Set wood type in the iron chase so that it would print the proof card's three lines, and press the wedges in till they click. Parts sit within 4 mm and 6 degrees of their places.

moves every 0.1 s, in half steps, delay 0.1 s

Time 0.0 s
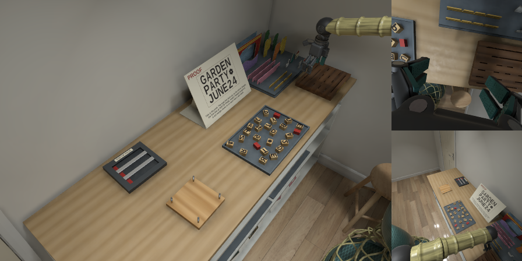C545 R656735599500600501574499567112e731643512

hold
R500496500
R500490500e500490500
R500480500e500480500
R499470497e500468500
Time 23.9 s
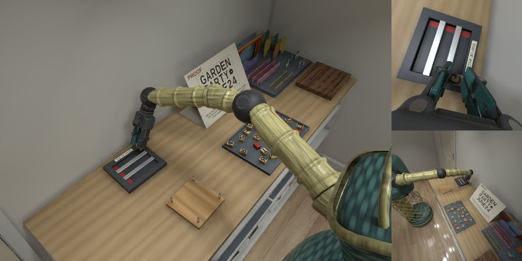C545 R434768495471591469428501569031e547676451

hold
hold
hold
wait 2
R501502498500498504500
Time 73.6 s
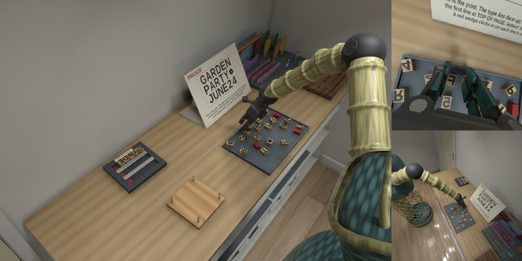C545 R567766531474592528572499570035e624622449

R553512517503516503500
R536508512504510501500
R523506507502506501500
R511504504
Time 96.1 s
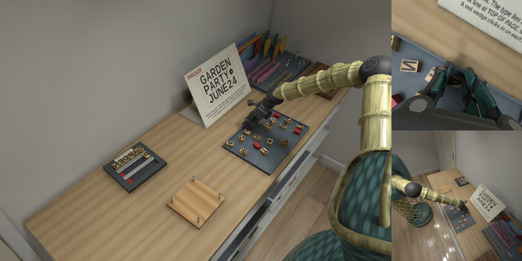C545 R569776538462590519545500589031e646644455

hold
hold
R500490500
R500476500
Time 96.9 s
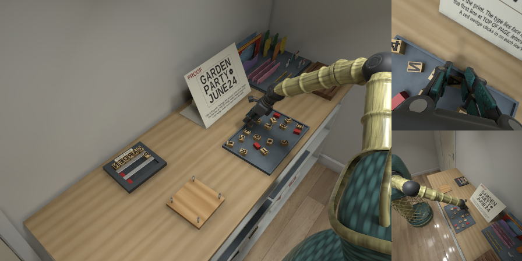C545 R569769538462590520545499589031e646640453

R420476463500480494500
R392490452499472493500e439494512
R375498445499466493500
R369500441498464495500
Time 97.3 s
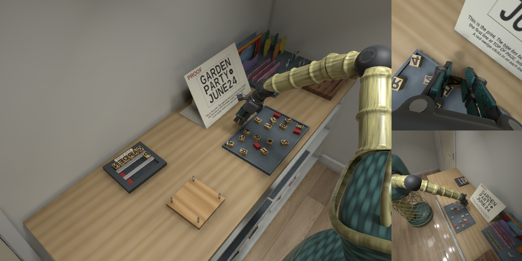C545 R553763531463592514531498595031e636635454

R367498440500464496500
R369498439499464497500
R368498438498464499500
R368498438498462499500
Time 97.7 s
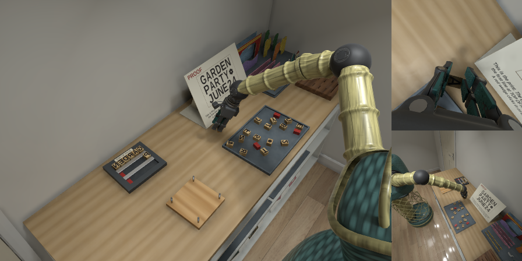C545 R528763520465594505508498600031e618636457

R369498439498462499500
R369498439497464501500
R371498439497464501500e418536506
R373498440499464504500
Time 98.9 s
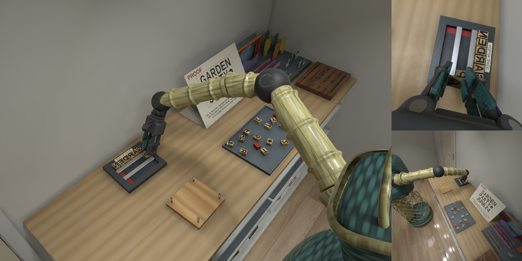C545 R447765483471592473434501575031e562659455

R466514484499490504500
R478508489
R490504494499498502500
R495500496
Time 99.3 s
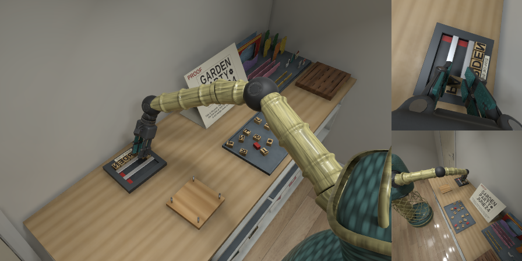C545 R438767480471591470428501569031e555665454

hold
hold
hold
R499506497502498501500
R499514497
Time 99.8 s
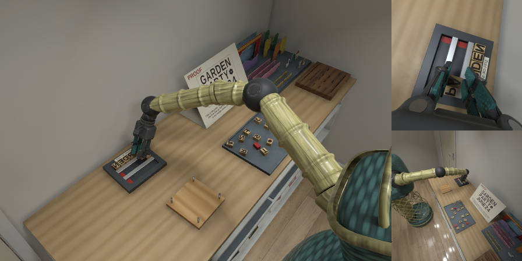C545 R437768479471591469427500569031e555665454

R501522498
R500524500
R500524500
R500520500e499520504
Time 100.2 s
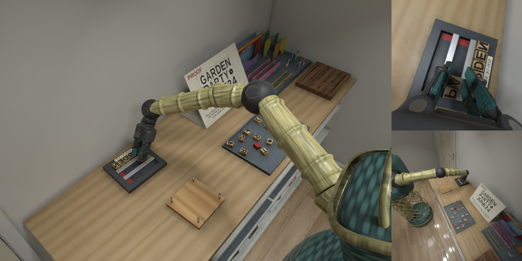C545 R437773479471591469427500568031e554668454

R500514500
R498514499500498500510
R498504499500498500507
hold
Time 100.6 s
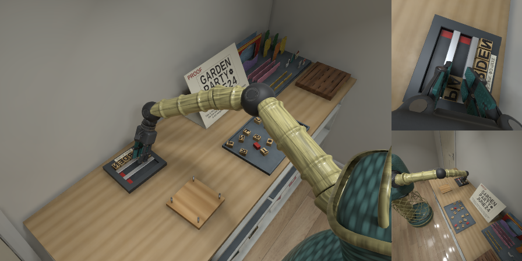C545 R437775479471591469426500568031e554671454

R501500498
hold
hold
hold
R498490499
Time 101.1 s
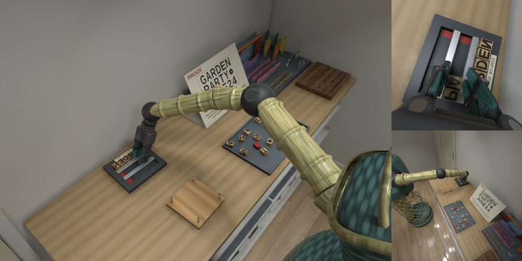C545 R437776479471591469426500568038e554671454

R501482498500502500500
R509470499501508496500
R520460504501516492500
R542460508500530485500
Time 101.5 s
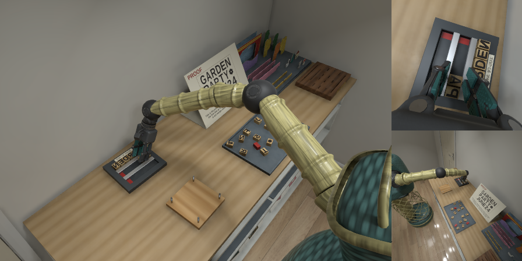C545 R438772479471591470428500569038e555668454

R565472511498546478500
R582486516500560474500
R594496519500568472500
R600502519502572473500
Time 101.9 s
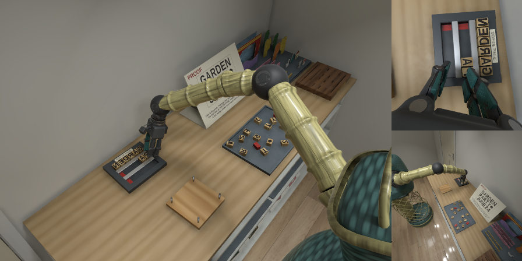C545 R454766482477595480461510592038e560652453

R602502520504574474500
R604502520508574475500
R606502521509574478500
R608502522509576482500
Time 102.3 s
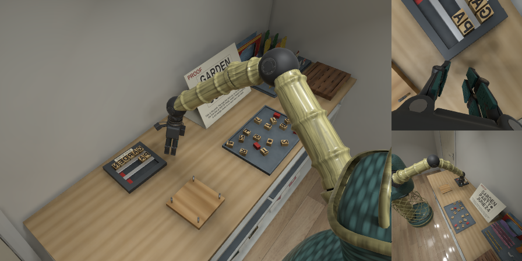C545 R476767487487599494517508598038e562633446

R612502522512576486500
R615500520514574486500
R615498519515574489500
R616498517518576492500
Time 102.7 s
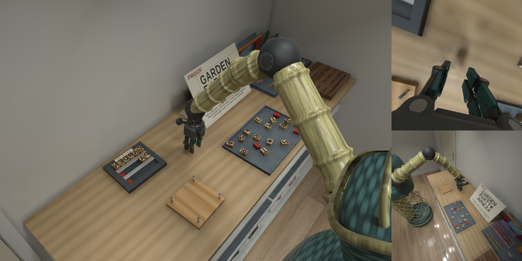C545 R501767492496600508568497573038e558619435

R620498514519576495500
R618496513520574497500
R617498510522572500500
R611498508523568501500
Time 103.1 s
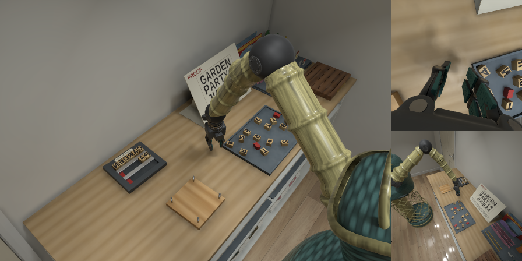C545 R524767494504598520595489531038e549611423

R605500506523564503500
R592504503522556505500
R579510502519546506500
R562514501516536504500
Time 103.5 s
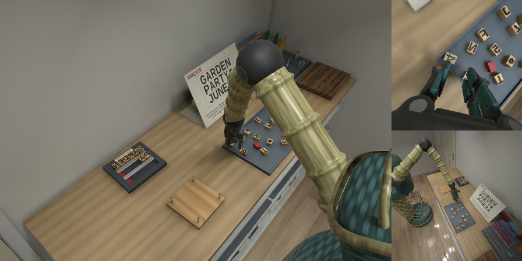C545 R547766496513594531598492482038e540610416

R548516500512528503500
R533512498510520502500
R522508498507514503500
R513504499
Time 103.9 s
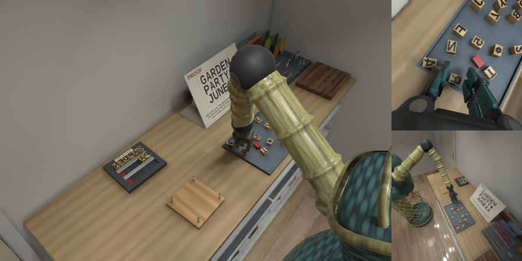C545 R559769496518591538591499459038e536614416

R504504500
R500502500
hold
R501498498500502500500
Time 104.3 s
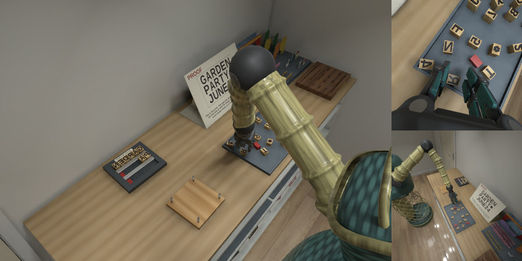C545 R560770496518591538591500458038e536614416

hold
R500500500
hold
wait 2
R497508501
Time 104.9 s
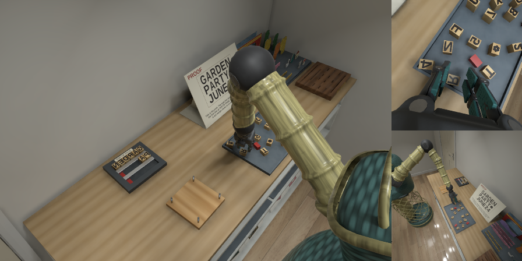C545 R560770496518591538590500457038e536614416

R497518503
R499524502503500499500
R499520502
R501514498
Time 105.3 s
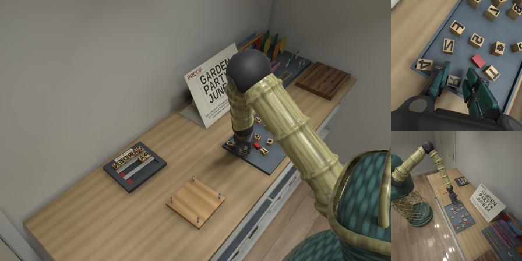C545 R560774496518590538590500457038e535617417

R501506498500500500485
R500502500
hold
R500502500
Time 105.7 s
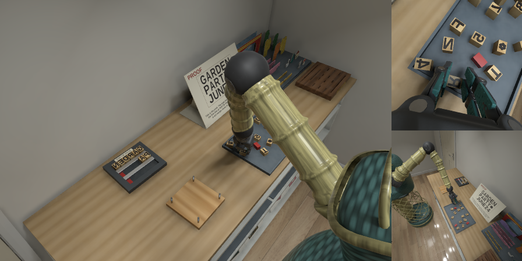C545 R560775496519590538590500457031e534619418

hold
hold
hold
hold
R500490500
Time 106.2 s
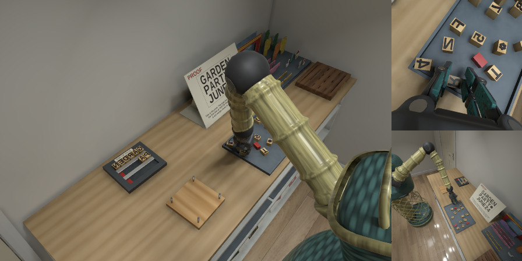C545 R560776496518590539590500457031e534619418

R500478500
R498460499500498500500
R494450498498496499500
R477450497494488498500
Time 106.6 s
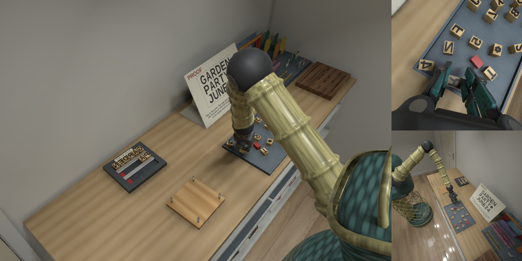C545 R559770496518590539591500458031e535616416

R456462497489476496500
R422480496481458493500
R393496493474442490500
R375502490471430491500
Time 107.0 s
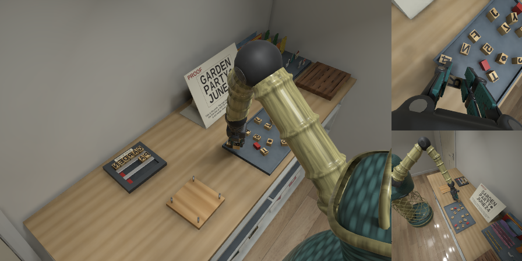C545 R550763496515593534597494476031e539609413

R367502487473422493500
R364502484475420498500e561508557
R364502479476420501500e564520567
R366502480477420504500e558532569
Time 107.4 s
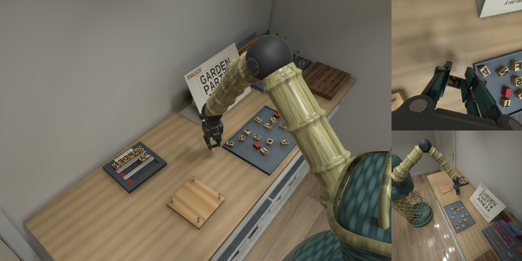C545 R518764493505598518591488539031e547609420

R366502478478418506500e551544570
R368500475481418510500e547554571
R371498472483418515500
R374498471486418518500
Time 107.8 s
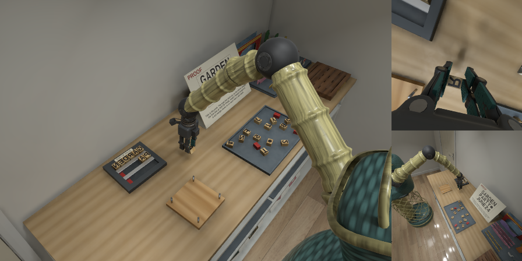C545 R489764488495600503551500586031e556618434

R376498470487420521500
R380498471489422522500
R385498471492422525500
R393498472495426528500
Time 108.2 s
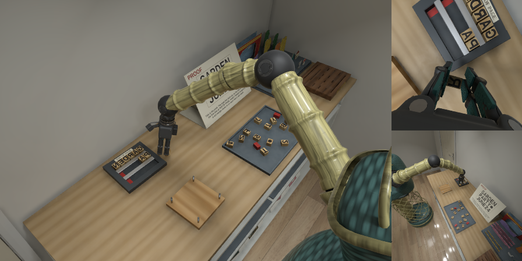C545 R462764481485598488493511599031e560635446

R402500476495432528500
R416506479498442527500
R428514482498450525500
R444518484500460522500
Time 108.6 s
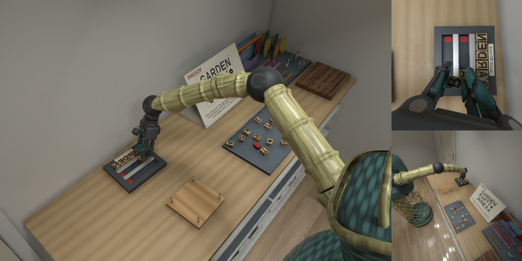C545 R444764477477594477449509586031e556653451

R458518487500470517500
R469516492500480511500
R479512494501488509500
R489506496500492504500
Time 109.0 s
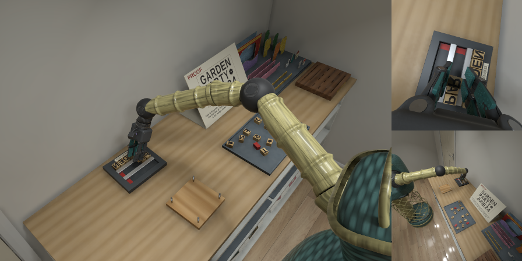C545 R433768475472591470429501570031e552664452

hold
R499500497
hold
hold
